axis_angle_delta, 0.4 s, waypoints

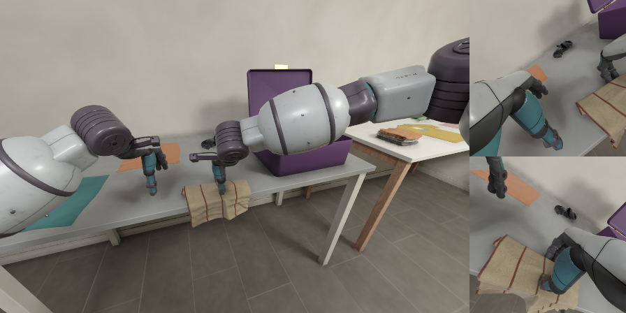R 785 -116 823, 2 0 -100, 100 -9 2, 47, tips 22 25 153, 30 93 154, 6 93 154. L 813 94 881, 6 -8 -99, -99 15 -8, 109, tips 21 7 153, 30 -122 155, 6 -123 155. Base. Head -16 28. Camera 279 -25 1211, 85 -24 -47, -28 -96 0

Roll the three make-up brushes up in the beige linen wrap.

right position: 1.6 -0.2 0.7; rotation: -0.10 -0.97 0.22 0.1; gripper: 2.8; thumb: 0.0 0.6 -0.1; index: 0.0 -0.5 0.0; middle: 0.0 -0.3 -0.1
left position: 0.0 0.0 0.0; gripper: 10.9; thumb: 0.0 0.0 0.0; index: 0.0 0.0 0.0; middle: 0.0 0.0 0.0
base: 0.0 0.0 0.0
